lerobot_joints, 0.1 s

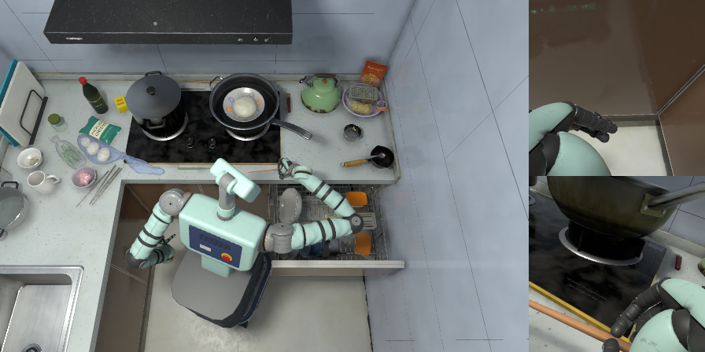R joints 71 75 -42 133 92 -62 78, 470 -90 868, -17 44 -88, 90 43 4, 0, tips 15 30 90, 16 46 92, 6 37 56. L joints -44 21 -18 91 98 40 42, 34 389 431, 79 7 -61, 48 -69 54, 81, tips 13 10 103, 18 -89 104, 3 -89 105. Torso joints 100. Base. Camera -247 -311 2390, 39 16 -91, 38 -92 0
{"right_j1.pos": 71.0, "right_j2.pos": 75.2, "right_j3.pos": -41.7, "right_j4.pos": 133.3, "right_j5.pos": 92.0, "right_j6.pos": -62.4, "right_j7.pos": 77.8, "right_grip.pos": 0, "right_thumb_x.pos": 14.9, "right_thumb_y.pos": 30.3, "right_thumb_z.pos": 90.4, "right_index_x.pos": 15.5, "right_index_y.pos": 46.4, "right_index_z.pos": 91.6, "right_middle_x.pos": 5.5, "right_middle_y.pos": 36.7, "right_middle_z.pos": 56.2, "left_j1.pos": -44.1, "left_j2.pos": 21.3, "left_j3.pos": -18.0, "left_j4.pos": 91.4, "left_j5.pos": 97.6, "left_j6.pos": 39.8, "left_j7.pos": 42.3, "left_grip.pos": 100, "left_thumb_x.pos": 12.7, "left_thumb_y.pos": 10.3, "left_thumb_z.pos": 103.3, "left_index_x.pos": 17.8, "left_index_y.pos": -89.0, "left_index_z.pos": 104.3, "left_middle_x.pos": 3.4, "left_middle_y.pos": -89.5, "left_middle_z.pos": 105.3, "t1.pos": 100.0, "forward.pos": 0.0, "left.pos": 0.0, "turn_left.pos": 0.0}

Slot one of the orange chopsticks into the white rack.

{"right_j1.pos": 72.1, "right_j2.pos": 80.8, "right_j3.pos": -39.7, "right_j4.pos": 130.6, "right_j5.pos": 107.3, "right_j6.pos": -63.4, "right_j7.pos": 62.1, "right_grip.pos": 0, "right_thumb_x.pos": 15.1, "right_thumb_y.pos": 31.7, "right_thumb_z.pos": 90.0, "right_index_x.pos": 15.5, "right_index_y.pos": 44.4, "right_index_z.pos": 90.6, "right_middle_x.pos": 5.4, "right_middle_y.pos": 36.7, "right_middle_z.pos": 55.9, "left_j1.pos": -44.0, "left_j2.pos": 21.3, "left_j3.pos": -18.0, "left_j4.pos": 91.4, "left_j5.pos": 97.8, "left_j6.pos": 39.8, "left_j7.pos": 42.2, "left_grip.pos": 100, "left_thumb_x.pos": 12.7, "left_thumb_y.pos": 10.2, "left_thumb_z.pos": 103.3, "left_index_x.pos": 17.8, "left_index_y.pos": -89.0, "left_index_z.pos": 104.3, "left_middle_x.pos": 3.4, "left_middle_y.pos": -89.4, "left_middle_z.pos": 105.3, "t1.pos": 100.0, "forward.pos": -0.2, "left.pos": 0.0, "turn_left.pos": 0.0}
